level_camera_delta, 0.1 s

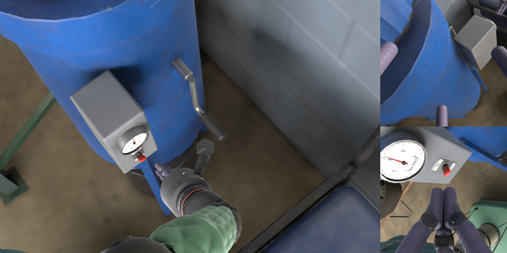R -129 980 325, -47 63 62, 88 32 34, 2. L -476 651 470, 86 50 14, 16 0 -99, 102. Camera 2130, -7 92 39, 100 7 0

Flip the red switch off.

R472537520507505517498 L500500500500500500500
